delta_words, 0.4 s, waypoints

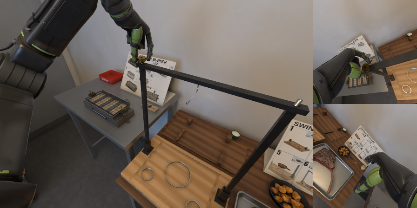R 601 291 -91, 0 100 0, 36 0 93, 96, tips 15 -12 123, 21 106 124, 4 106 125, -13 107 122, -28 104 102. L -48 140 438, 1 100 1, -40 1 -92, 6, tips -3 -32 124, 32 -61 125, 7 -45 69, -10 -42 62, -22 -40 56. Base. Head 16 37. Camera 1441, 0 60 80, 100 0 0

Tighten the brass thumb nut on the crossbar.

R right 0t500500500i500500500m500500500r500500500 L right 0 open 14t519509500i482491500m500500499r500500499l501500499 E500500
